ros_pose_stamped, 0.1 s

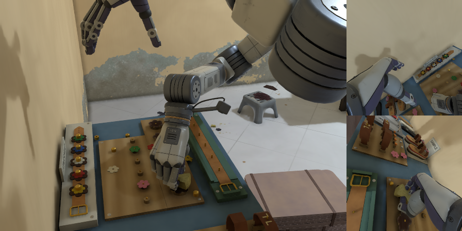R 516 23 11, 0 0 -100, 43 90 0, 5, tips 18 31 107, 18 59 109, 7 44 72, -9 40 64, -21 39 58. L 611 28 355, 0 0 -100, -100 0 0, 96, tips 15 12 123, 21 -106 124, 4 -106 125, -13 -107 122, -28 -104 102. Base. Camera 608 659 546, -12 -87 -48, -99 14 -1
right_pose: {position: {x: 0.5162, y: 0.0228, z: 0.0115}, orientation: {x: -0.218, y: -0.976, z: -0.002, w: 0.000}}
right_gripper: {position: 0.0053}
right_thumb: {thumb_x: 0.0180, thumb_y: 0.0308, thumb_z: 0.1069}
right_index: {index_x: 0.0181, index_y: 0.0587, index_z: 0.1086}
right_middle: {middle_x: 0.0066, middle_y: 0.0436, middle_z: 0.0725}
right_ring: {ring_x: -0.0095, ring_y: 0.0402, ring_z: 0.0641}
right_little: {little_x: -0.0213, little_y: 0.0394, little_z: 0.0578}
left_pose: {position: {x: 0.6109, y: 0.0281, z: 0.3551}, orientation: {x: 0.707, y: -0.707, z: 0.000, w: 0.000}}
left_gripper: {position: 0.0960}
left_thumb: {thumb_x: 0.0151, thumb_y: 0.0120, thumb_z: 0.1231}
left_index: {index_x: 0.0211, index_y: -0.1057, index_z: 0.1242}
left_middle: {middle_x: 0.0040, middle_y: -0.1062, middle_z: 0.1253}
left_ring: {ring_x: -0.0125, ring_y: -0.1069, ring_z: 0.1216}
left_little: {little_x: -0.0281, little_y: -0.1044, little_z: 0.1022}
base: {forward: 0.0000, left: 0.0000, turn_left: 0.000}

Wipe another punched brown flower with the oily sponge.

right_pose: {position: {x: 0.5175, y: 0.0197, z: 0.0095}, orientation: {x: -0.219, y: -0.976, z: -0.001, w: 0.001}}
right_gripper: {position: 0.0018}
right_thumb: {thumb_x: 0.0177, thumb_y: 0.0322, thumb_z: 0.1060}
right_index: {index_x: 0.0194, index_y: 0.0535, index_z: 0.1070}
right_middle: {middle_x: 0.0065, middle_y: 0.0437, middle_z: 0.0719}
right_ring: {ring_x: -0.0095, ring_y: 0.0406, ring_z: 0.0635}
right_little: {little_x: -0.0211, little_y: 0.0394, little_z: 0.0580}
left_pose: {position: {x: 0.6114, y: 0.0275, z: 0.3549}, orientation: {x: 0.707, y: -0.707, z: 0.000, w: 0.000}}
base: {forward: 0.0001, left: 0.0000, turn_left: 0.000}
